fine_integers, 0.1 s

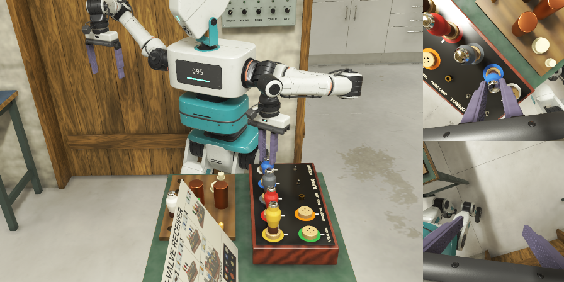R 254 -360 1146, 0 0 -100, 0 -100 0, 128. L 328 366 976, 1 0 -100, -15 -99 0, 27. Base. Camera 1426 815 1724, -74 -45 -50, -49 87 -5
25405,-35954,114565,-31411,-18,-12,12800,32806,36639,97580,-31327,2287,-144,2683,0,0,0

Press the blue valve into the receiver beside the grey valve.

25436,-35923,114570,-31413,-20,-7,12800,32816,36739,96793,-31342,2275,-93,0,1,2,-1
